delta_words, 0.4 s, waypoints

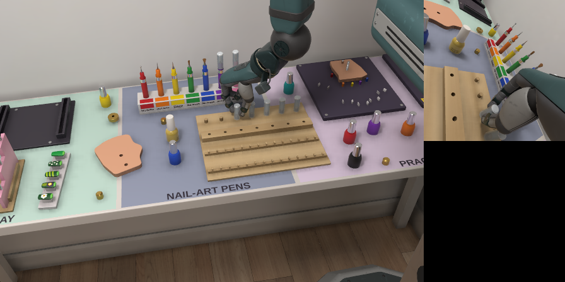R 28 641 790, 0 100 0, -81 0 59, 2, tips 15 34 124, 16 58 125, 6 44 71. Base. Camera 674, -3 68 73, 100 5 0

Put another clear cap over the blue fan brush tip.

R left 10 up 50 away 10 tipaway 0 close 1t501510497i501490497m500500496
